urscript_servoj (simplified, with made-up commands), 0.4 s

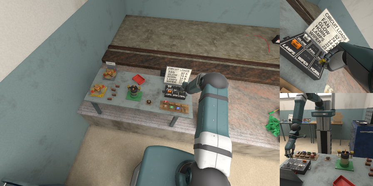R joints -1 73 79 -13 -8, 724 17 88, 8 -8 -99, 99 12 7, 3, tips 16 38 124, 21 56 125, 5 56 125. Torso joints 854. Base. Camera 9 194 974, 54 17 -82, 29 -96 0
servoj([-0.0104, 1.2684, 1.3756, -0.2196, -0.1413])
rq_move(248)
set_thumb([0.016, 0.038, 0.124])
set_index([0.021, 0.056, 0.125])
set_middle([0.005, 0.056, 0.125])
set_torso([0.854])
set_base([0.000, 0.000, 0.0000])

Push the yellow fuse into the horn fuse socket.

servoj([-0.0077, 1.2939, 1.3581, -0.2331, -0.1436])
rq_move(255)
set_thumb([0.016, 0.047, 0.121])
set_index([0.021, 0.051, 0.123])
set_middle([0.004, 0.051, 0.123])
set_base([0.000, 0.000, -0.0001])
